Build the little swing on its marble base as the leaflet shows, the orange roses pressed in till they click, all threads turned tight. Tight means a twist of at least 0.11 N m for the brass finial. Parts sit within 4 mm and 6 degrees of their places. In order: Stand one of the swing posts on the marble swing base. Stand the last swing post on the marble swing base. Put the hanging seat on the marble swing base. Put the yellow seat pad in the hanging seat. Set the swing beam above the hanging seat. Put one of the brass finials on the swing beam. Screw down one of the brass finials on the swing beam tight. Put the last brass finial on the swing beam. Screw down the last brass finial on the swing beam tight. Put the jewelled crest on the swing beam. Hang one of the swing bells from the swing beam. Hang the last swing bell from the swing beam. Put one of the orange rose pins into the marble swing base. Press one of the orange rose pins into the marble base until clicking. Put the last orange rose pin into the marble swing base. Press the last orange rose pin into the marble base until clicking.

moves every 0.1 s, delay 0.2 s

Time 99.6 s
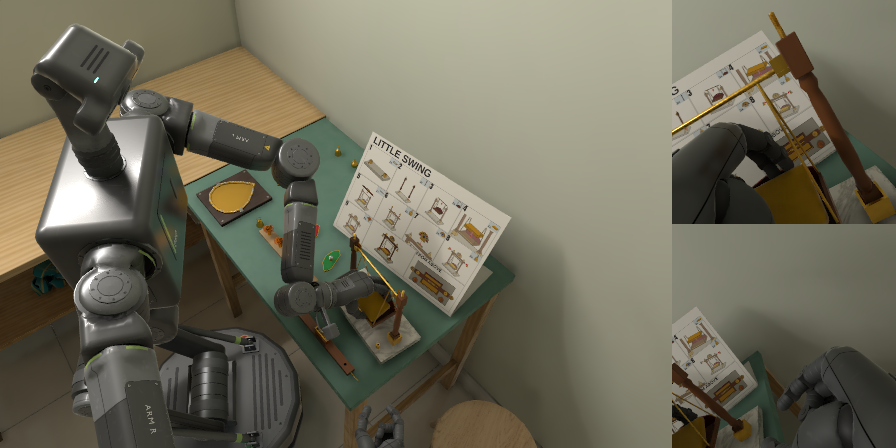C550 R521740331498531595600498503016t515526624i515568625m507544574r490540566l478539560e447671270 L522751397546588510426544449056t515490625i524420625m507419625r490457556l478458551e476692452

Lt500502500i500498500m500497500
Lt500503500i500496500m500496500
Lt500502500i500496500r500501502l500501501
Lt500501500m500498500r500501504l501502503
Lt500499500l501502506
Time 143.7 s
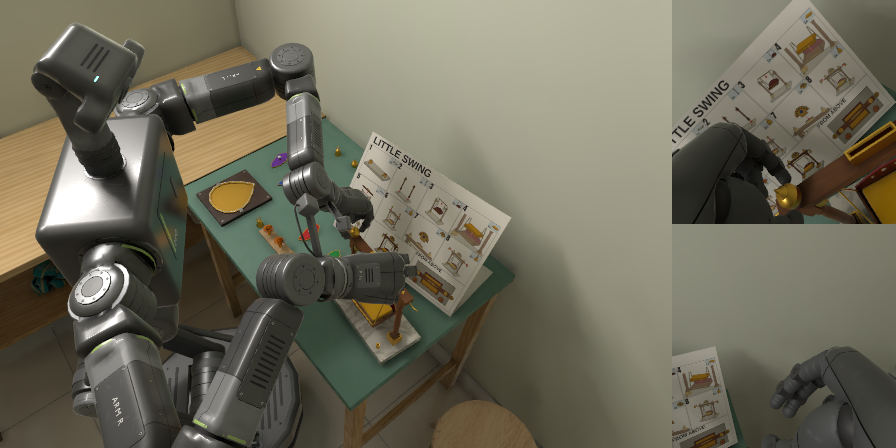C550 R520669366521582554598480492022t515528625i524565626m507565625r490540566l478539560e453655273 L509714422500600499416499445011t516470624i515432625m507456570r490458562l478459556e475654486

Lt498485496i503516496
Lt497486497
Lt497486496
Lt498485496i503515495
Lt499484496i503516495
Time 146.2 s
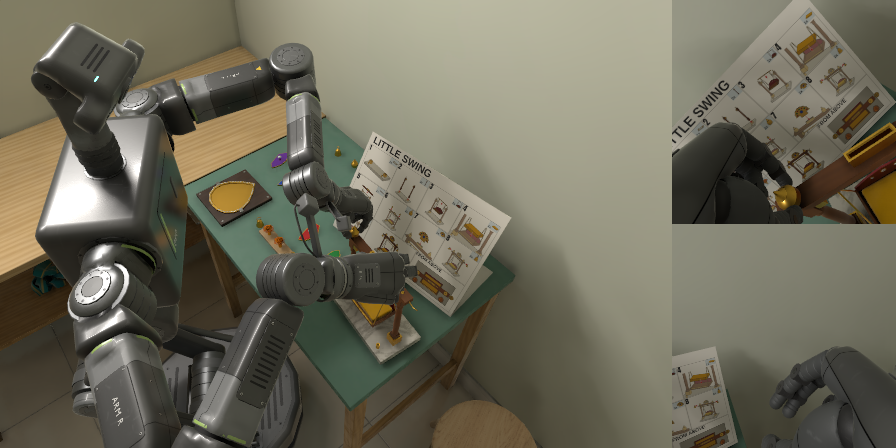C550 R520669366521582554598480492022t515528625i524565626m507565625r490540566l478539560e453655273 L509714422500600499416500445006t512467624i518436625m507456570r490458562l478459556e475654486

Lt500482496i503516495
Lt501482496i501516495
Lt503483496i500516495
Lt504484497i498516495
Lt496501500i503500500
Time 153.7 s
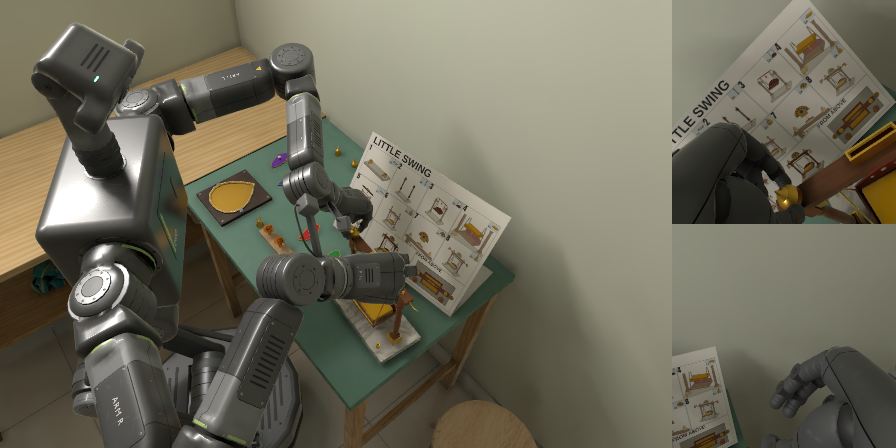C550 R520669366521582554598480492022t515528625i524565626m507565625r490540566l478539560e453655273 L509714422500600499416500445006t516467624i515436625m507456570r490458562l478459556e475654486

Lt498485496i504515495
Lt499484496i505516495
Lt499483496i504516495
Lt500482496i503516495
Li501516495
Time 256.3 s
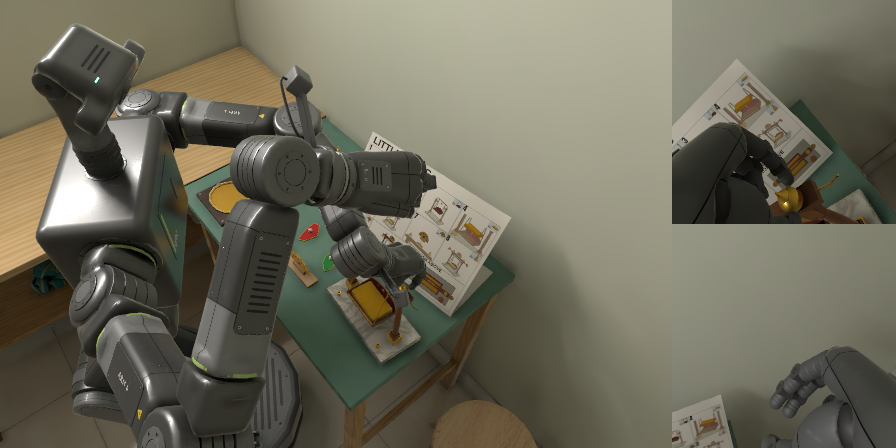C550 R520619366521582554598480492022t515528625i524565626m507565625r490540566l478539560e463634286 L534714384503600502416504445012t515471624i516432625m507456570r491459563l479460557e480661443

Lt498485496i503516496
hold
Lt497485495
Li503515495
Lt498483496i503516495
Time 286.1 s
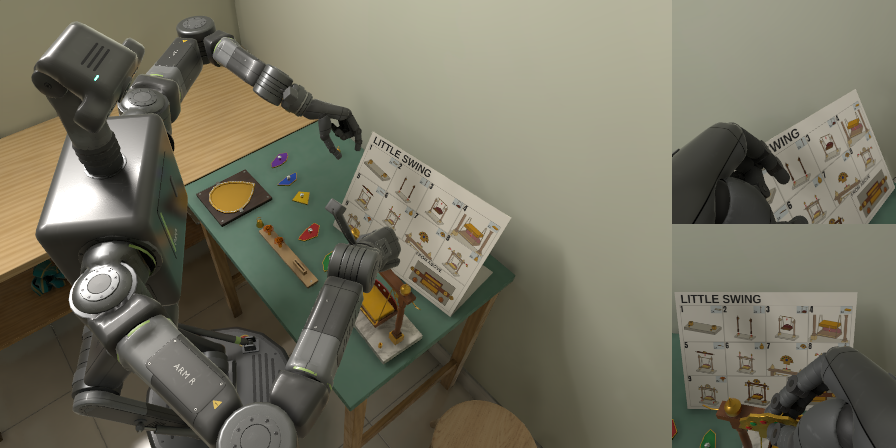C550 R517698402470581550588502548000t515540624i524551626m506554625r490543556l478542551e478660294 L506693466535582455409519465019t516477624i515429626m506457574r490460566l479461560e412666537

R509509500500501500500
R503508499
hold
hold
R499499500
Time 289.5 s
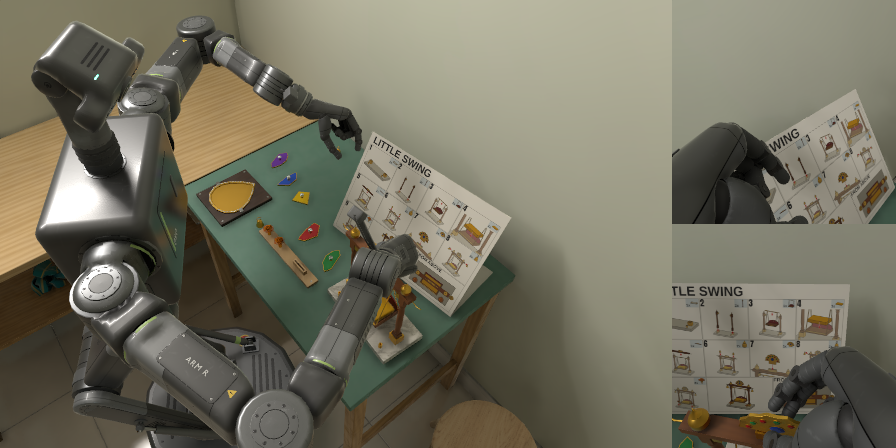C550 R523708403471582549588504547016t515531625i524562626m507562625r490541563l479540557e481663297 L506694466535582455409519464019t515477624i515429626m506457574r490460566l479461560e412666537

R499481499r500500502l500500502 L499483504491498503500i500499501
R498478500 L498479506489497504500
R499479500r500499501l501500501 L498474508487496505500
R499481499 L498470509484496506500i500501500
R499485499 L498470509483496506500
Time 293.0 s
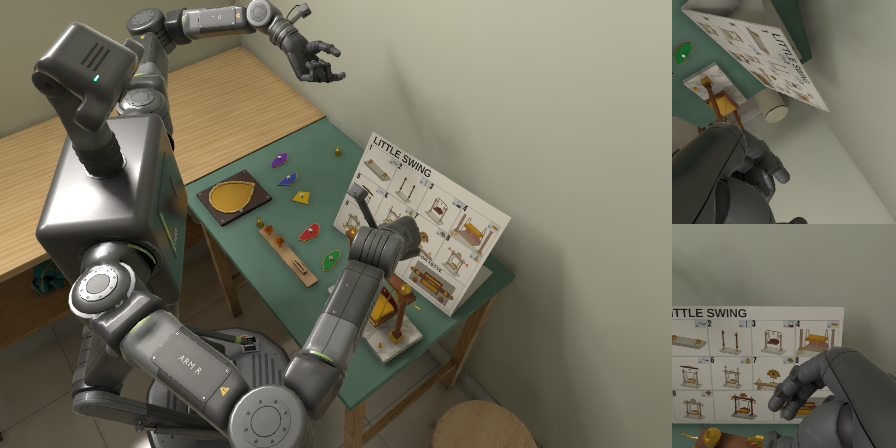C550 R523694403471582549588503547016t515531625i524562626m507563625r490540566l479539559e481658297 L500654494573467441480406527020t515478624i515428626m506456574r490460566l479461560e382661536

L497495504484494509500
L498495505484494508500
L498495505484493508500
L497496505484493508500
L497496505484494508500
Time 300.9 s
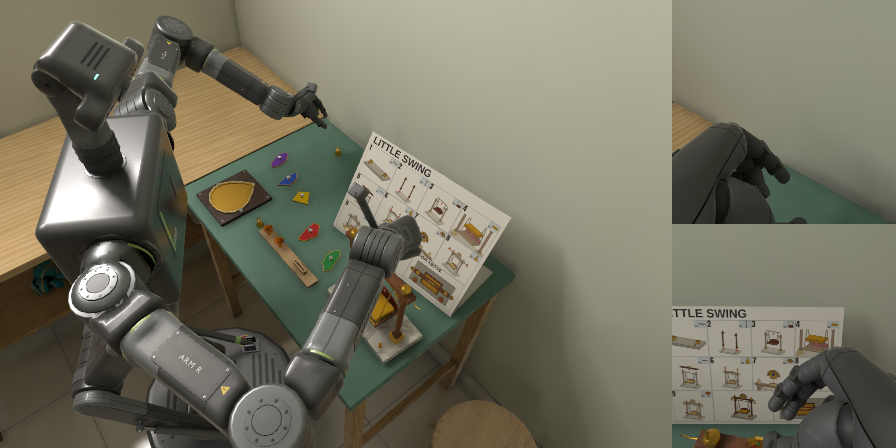C550 R523694403471582549588504547016t515531625i524562626m507563625r490540566l479539559e481658297 L489743551557582506503505400020t515478624i515428626m506456574r490460566l479461560e395671537

L499525501498495499500
L499518501498497499500
L500512500499498500500
L500506499
L499501499500499500500
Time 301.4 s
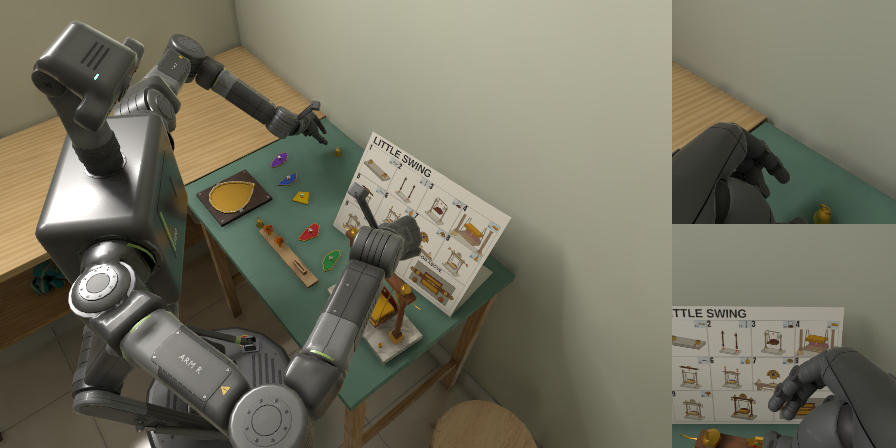C550 R523694403471582549588504547016t515531625i524562626m507563625r490540566l479539559e481658297 L489758552557582507511500401020t515478624i515428626m506456574r490460566l479461560e398680536

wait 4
L500498499
hold
hold
L505504499500501500500
L511512499
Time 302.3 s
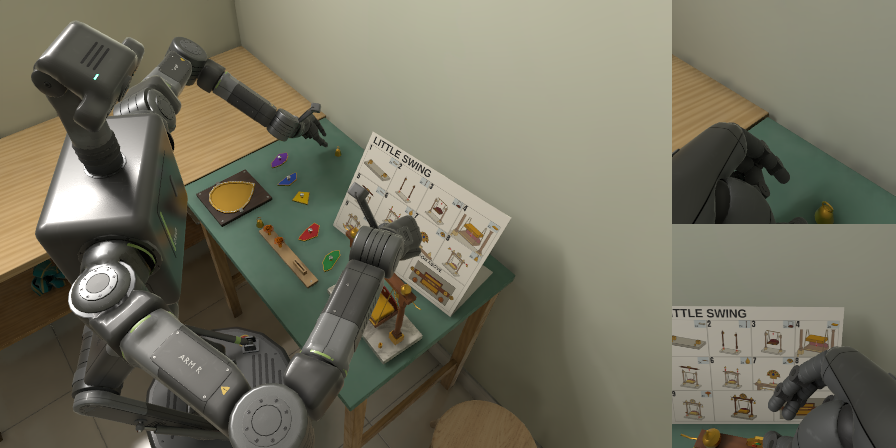C550 R523694403471582549588504547016t515531625i524562626m507563625r490540566l479539559e481658297 L489759552557582507513500401020t515478624i515428626m506456574r490460566l479461560e399680536

L515518498500501500500
L517520499
L515518499500501500500
L512515499
L509511499
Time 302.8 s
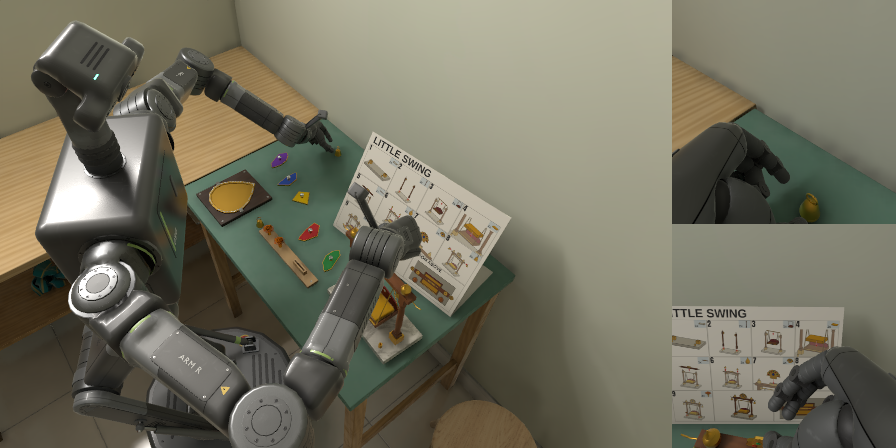C550 R523694403471582549588504547016t515531625i524562626m507563625r490540566l479539559e481658297 L496768552557582506511500401020t515478624i515428626m506456574r490460566l479461560e404690533

L506507499
L502503499
L500500499
hold
Lt500497500i500504500
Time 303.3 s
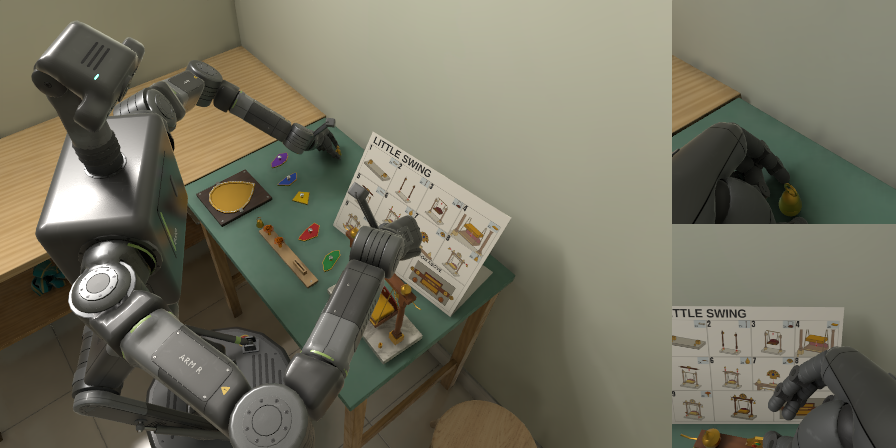C550 R523694403471582549588504547016t515531625i524562626m507563625r490540566l479539559e481658297 L499772552557582506510500401020t515478624i515428626m506456574r490460566l479461560e407694531

Lt500495500i500506500
Lt500495500i500506500
Lt500495500i500506500
Lt500496500i500506500
Lt500496500i500507500
Lt500496500i500507500
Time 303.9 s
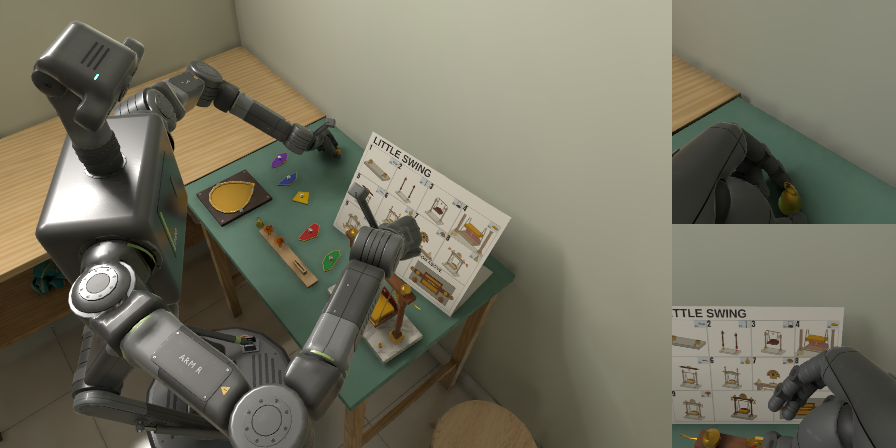C550 R523694403471582549588504547016t515531625i524562626m507563625r490540566l479539559e481658297 L499772552557582506510500401010t515471624i515436626m506456574r490460566l479461560e407694531

Lt500495500i501507500
Lt500498500i501504499
Lt501492498i502509497m500500499r500500499l500500498
Lt501487495i502513494m500500497r500500497l500500497
Lt501485495i502515494l501500497
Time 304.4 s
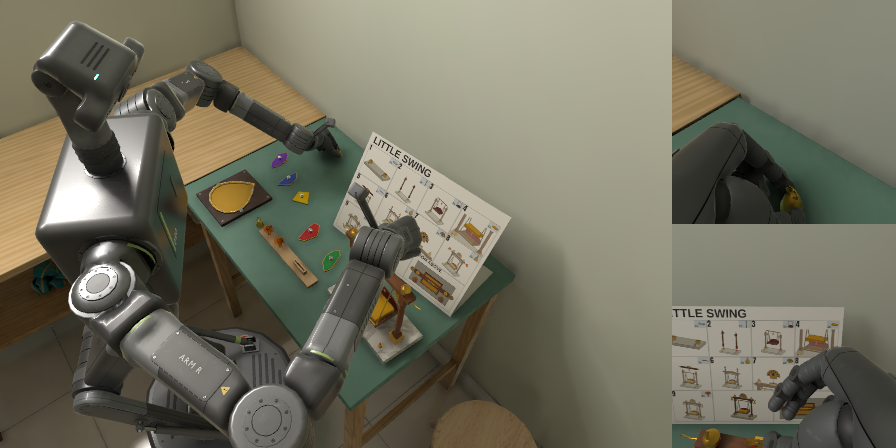C550 R523694403471582549588504547016t515531625i524562626m507563625r490540566l479539559e481658297 L499772552557582506510500401005t515469625i516441626m506456574r490460566l479461560e407694531

Lt501484495i502516495m500500497r500500497l501500497
Lt502484495i503515495m500500497r500500497
Lm500500497l500500497
Lm500500497r500500497
hold
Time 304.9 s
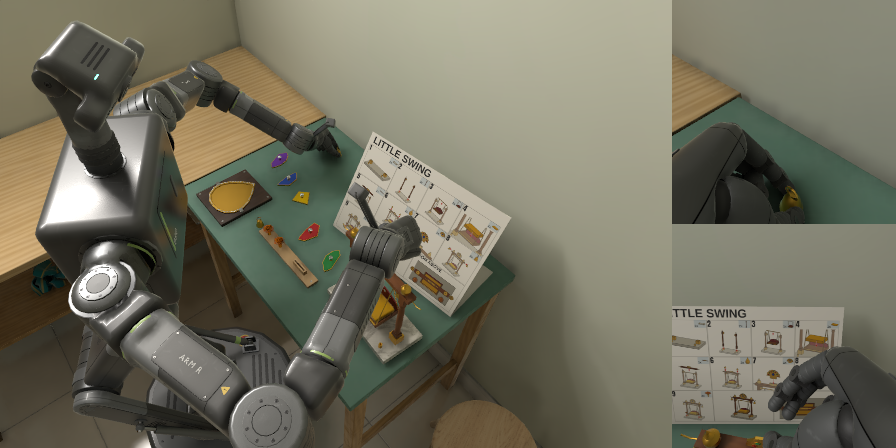C550 R523694403471582549588504547016t515531625i524562626m507563625r490540566l479539559e481658297 L499772552557582506510500401004t515468624i516443626m506456570r490460561l479461556e407694531

L500498500m500500497r500499497l500499498
L500493500
L499486500i501515494m500500497l500499498
L499480499m500500497r499499498l500499499
L499477499
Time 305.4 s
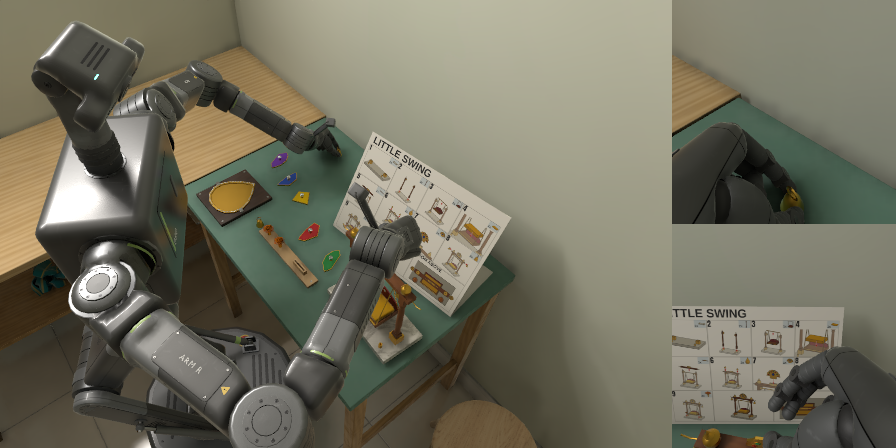C550 R523694403471582549588504547016t515531625i524562626m507563625r490540566l479539559e481658297 L499771552557582506510500401004t515468624i517443626m506456566r490459558l479460553e407693532

L500479499
L500484500t503485496m500499499r500498499l500499499
L500491499
hold
hold
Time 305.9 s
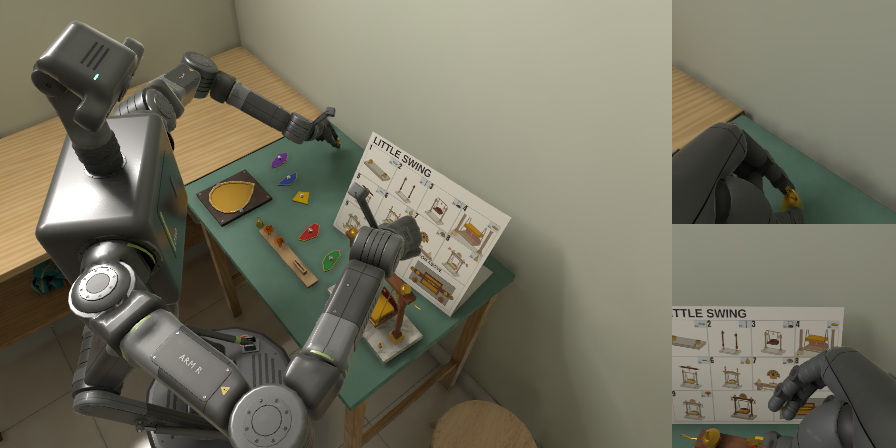C550 R523694403471582549588504547016t515531625i524562626m507563625r490540566l479539559e481658297 L499761552557582506510500401004t515469624i516443626m506455563r490457556l478458551e405688534

L499495492499502501500t502484495
L498492484498505502500
L498489475498508502500
L497488468497511503500
L496485461496513503500
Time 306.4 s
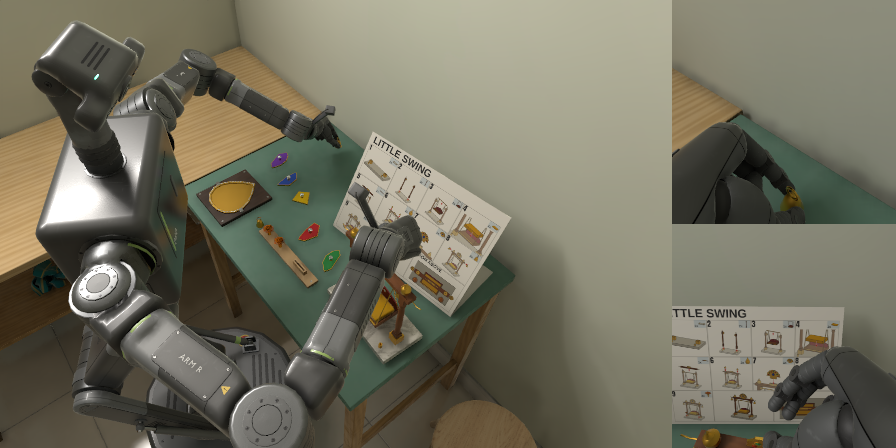C550 R523694403471582549588504547016t515531625i524562626m507563625r490540566l479539559e481658297 L499759548556583502506498400004t515469625i516443626m506455562r490457556l478458551e403686534

L496483456495515503500
L496482453495517503500
L497481451496518503500
L497481450496519502500
L497482451496519502500
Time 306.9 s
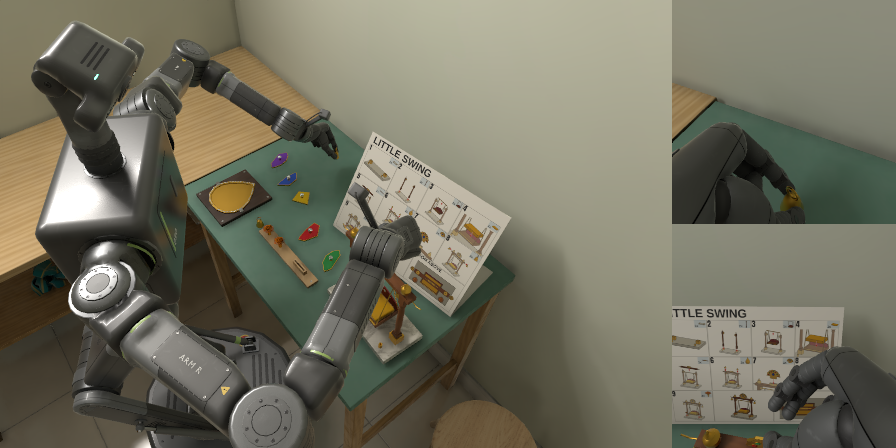C550 R523694403471582549588504547016t515531625i524562626m507563625r490540566l479539559e481658297 L497752525549585481480490403004t515468625i516443626m506455562r490457556l478458551e400680536

L496483453497519501500
L497482452497519500500e503494501
L497482453498519500500
L497483454499519500500
L496484453499519499500
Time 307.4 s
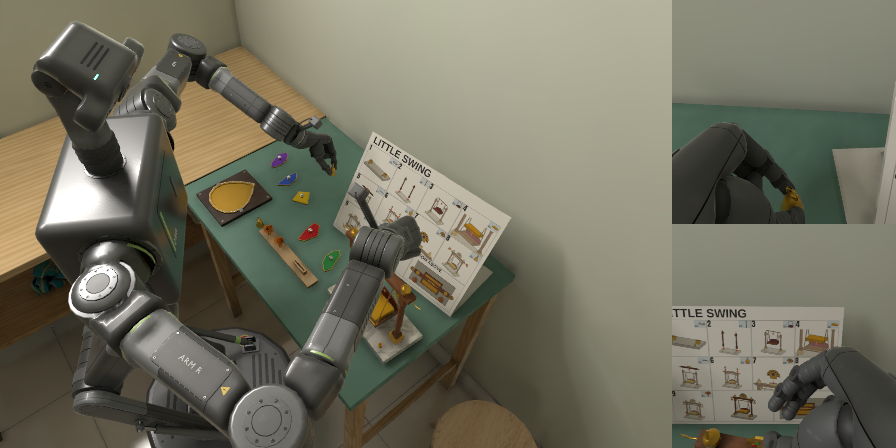C550 R523694403471582549588504547016t515531625i524562626m507563625r490540566l479539559e481658297 L495742496536585460445485418004t515468625i516443626m506455562r490457556l478458551e401677537

L497484454499519498500
L497483454499519497500
L497483455499519497500
L497484456500518496500
L497484456500518496500
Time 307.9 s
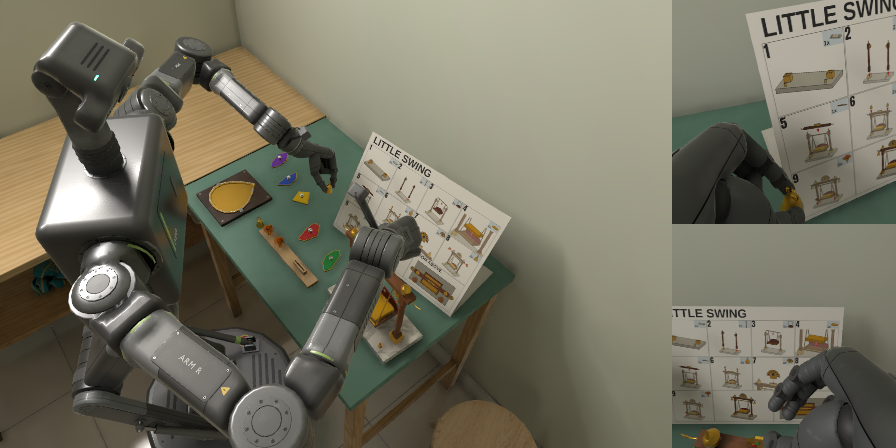C550 R523694403471582549588504547016t515531625i524562626m507563625r490540566l479539559e481658297 L494734474524583450422486439004t515468625i516443626m506455562r490457556l478458551e405681536

L497484456500518495500
L497485457500518495500
L497486460501517495500e522510492
L499487463501515495500e523508492
L505488468501513495500
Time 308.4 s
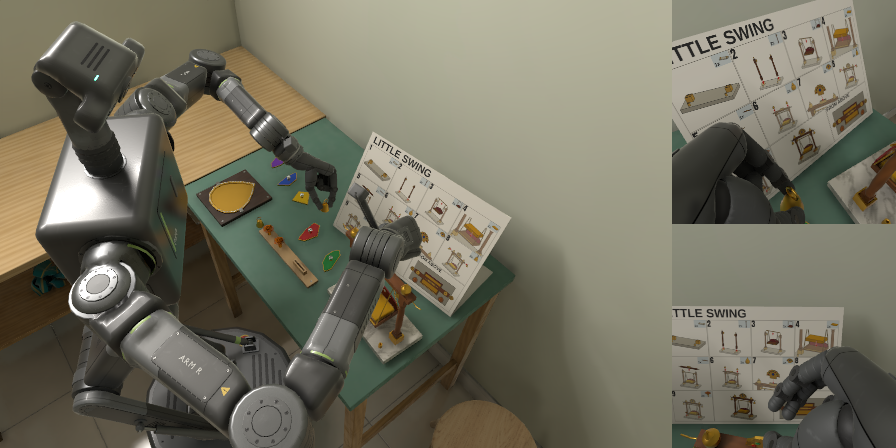C550 R523694403471582549588504547016t515531625i524562626m507563625r490540566l479539559e481658297 L492726451513582445405494468004t515468625i516443626m506455562r490457556l478458551e416688532

L511491472500510496500
L516494480500506498500
L519496487500503499500
L517498493
L512499496
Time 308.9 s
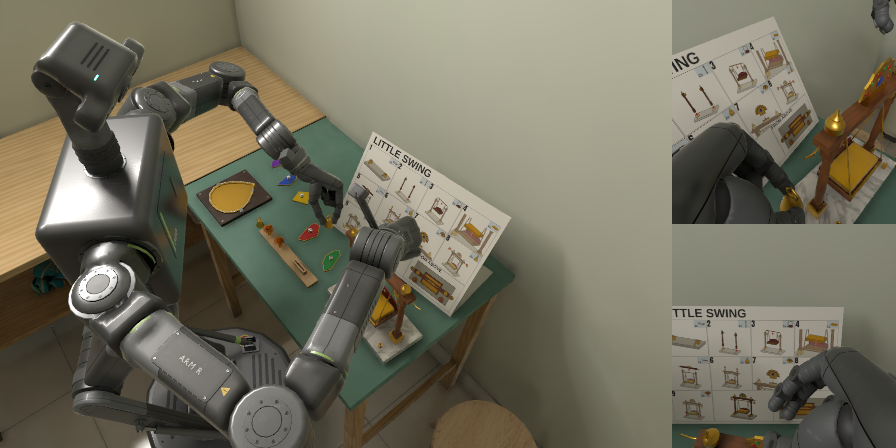C550 R523694403471582549588504547016t515531625i524562626m507563625r490540566l479539559e481658297 L498722436508582444401500486004t515468625i516443626m506455562r490457556l478458551e428693526

L506499499500500499500
hold
hold
hold
L499499499
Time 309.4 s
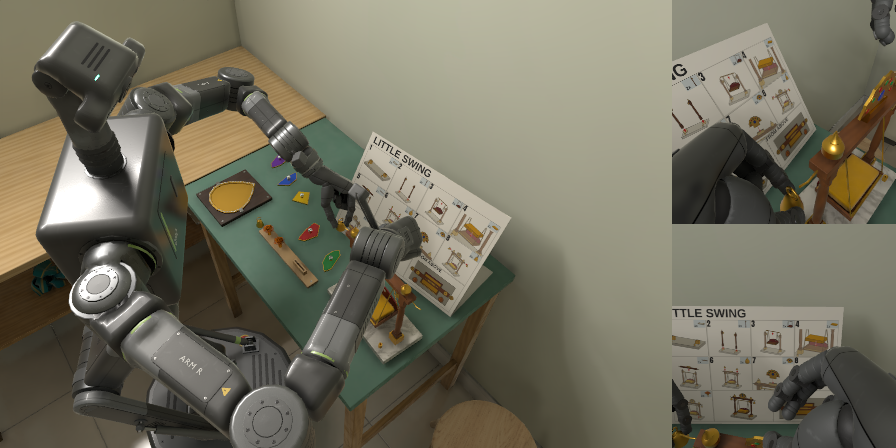C550 R523694403471582549588504547016t515531625i524562626m507563625r490540566l479539559e481658297 L502722435508582444401501487004t515468625i516443626m506455562r490457556l478458551e431694525

hold
L499499499500501500500
L500499498
L501499497500501500500
L502499496500501500500
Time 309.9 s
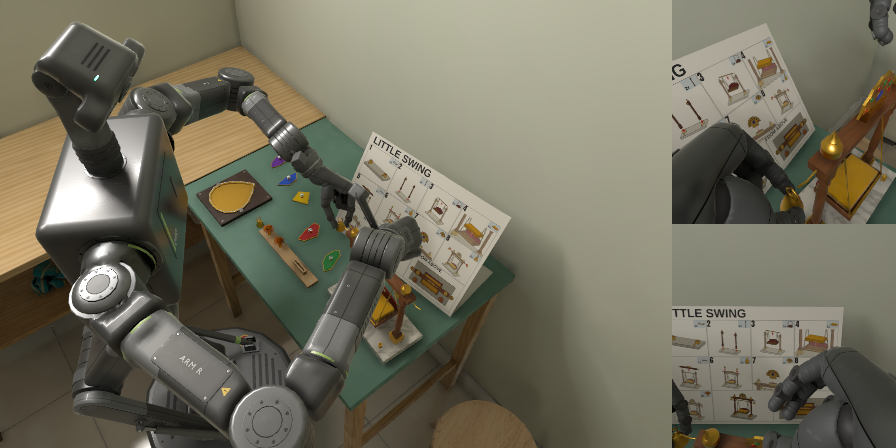C550 R523694403471582549588504547016t515531625i524562626m507563625r490540566l479539559e481658297 L503722434508582444401501488004t515468625i516443626m506455562r490457556l478458551e431694525

L502500496500501500500
L502501495
L502501495
L502502495
L501502496
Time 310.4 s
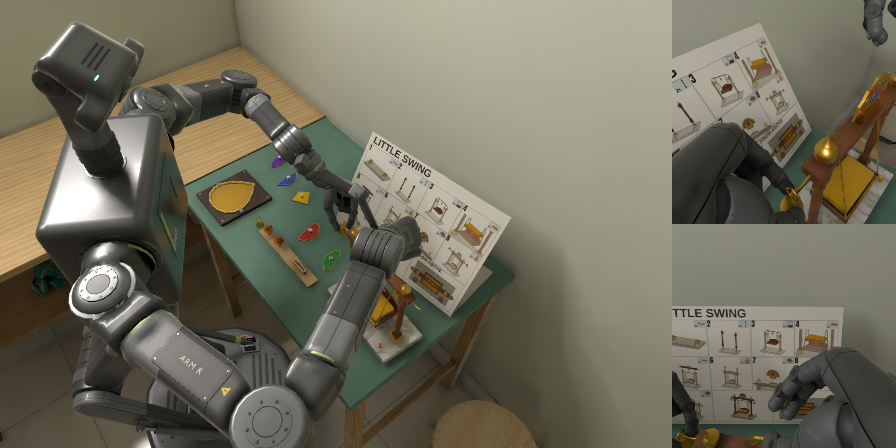C550 R523694403471582549588504547016t515531625i524562626m507563625r490540566l479539559e481658297 L504722432507582444401501489004t515468625i516443626m506455562r490457556l478458551e434695523

L501502497
L501501498
L500501498
L499501498
L499500499
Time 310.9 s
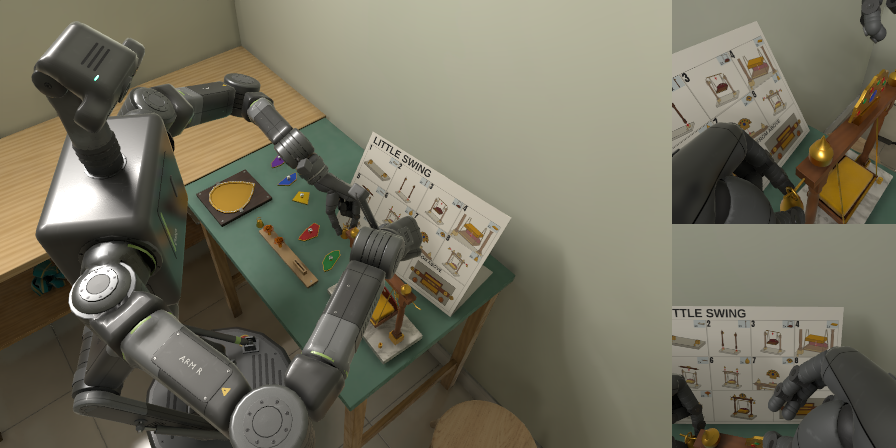C550 R523694403471582549588504547016t515531625i524562626m507563625r490540566l479539559e481658297 L505724431507582444401501489004t515468625i516443626m506455562r490457556l478458551e435696522

hold
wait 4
L498499501
hold
hold
Li502513495
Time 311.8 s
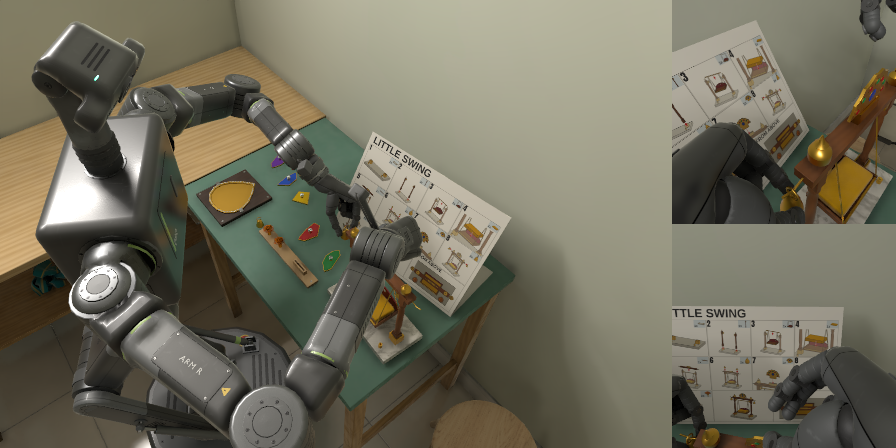C550 R523694403471582549588504547016t515531625i524562626m507563625r490540566l479539559e481658297 L505724431507582444401501489004t515468625i516443626m506455562r490457556l478458551e435696522

Lt501492498i501506498
Lt500501500i500501500
Li500499500
Lt500502500i500499500
Lt500502500i500498500
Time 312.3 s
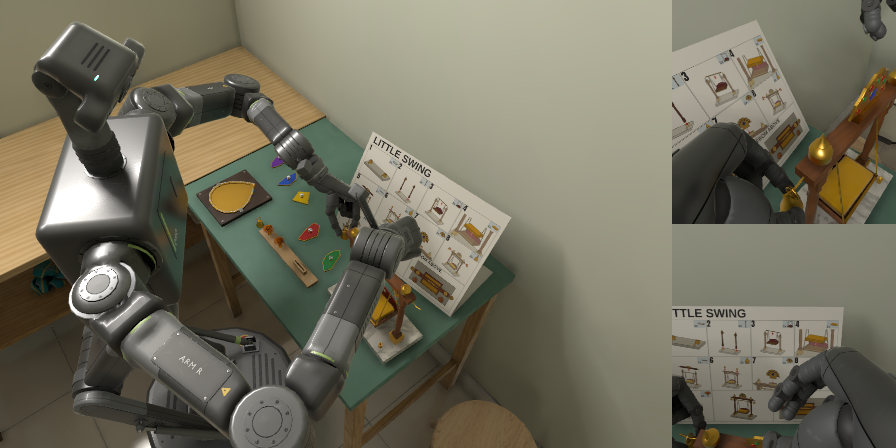C550 R523694403471582549588504547016t515531625i524562626m507563625r490540566l479539559e481658297 L505724431507582444401501489007t515470625i516441626m506455562r490457556l478458551e435696522

Lt500503500i499497500
Lt500508499i499490499m500500502r500501502l500501501
Lt500505500m500501507r500502506l501502505
Lt500502500m500501505r500501505l500501504
Li500498500m500501508r500501503l500501503
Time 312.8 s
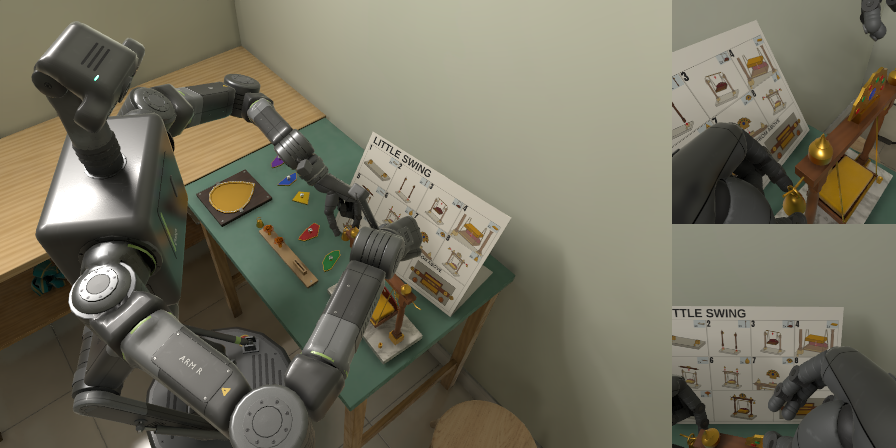C550 R523694403471582549588504547016t515531625i524562626m507563625r490540566l479539559e481658297 L505724431507582444401501489017t515476624i515433625m506455565r490458558l478459552e435696522

Lr500502504l501502503
Lt500499500m500500505l501502503
hold
Lm500500502r500500502
Ll500499501
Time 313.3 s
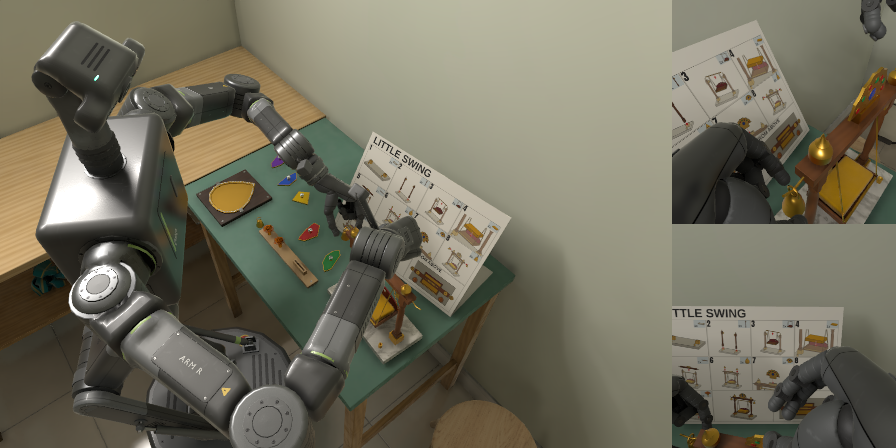C550 R523694403471582549588504547016t515531625i524562626m507563625r490540566l479539559e481658297 L505724431507582444401501489017t515475625i515431625m506457574r490461564l479462558e435696522

L499495502r500499501
L498488507r500499501l500499501
L497478512
L497471516
L497467514
L498464510e501478508
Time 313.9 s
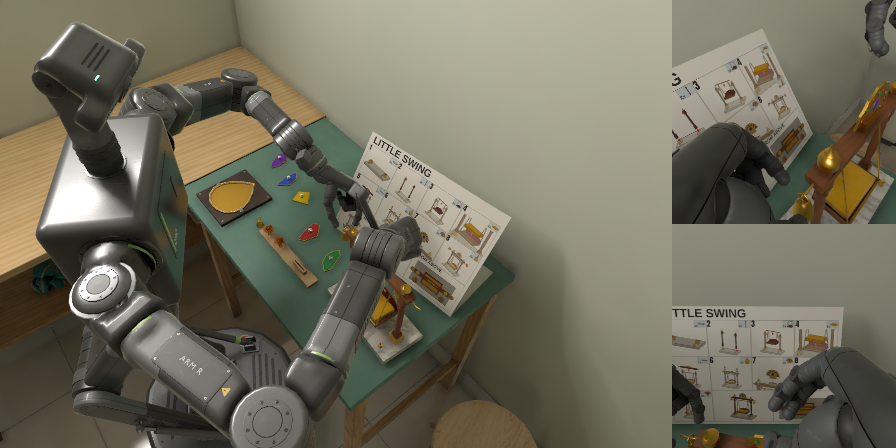C550 R523694403471582549588504547016t515531625i524562626m507563625r490540566l479539559e481658297 L504716435507582444401501489016t515475625i515431625m506457574r490460566l478461559e433691525

L499466505
L499471502
L499477500
L499482500
L499488500
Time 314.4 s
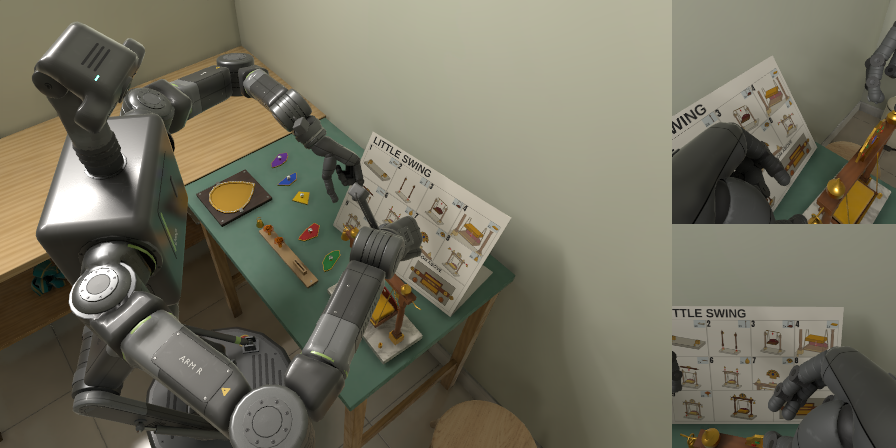C550 R523694403471582549588504547016t515531625i524562626m507563625r490540566l479539559e481658297 L504700438507582444401501489016t515475625i515431625m506457574r490460566l478461559e434683527

hold
hold
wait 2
B499501501
B495506505
L498499500 B486515512
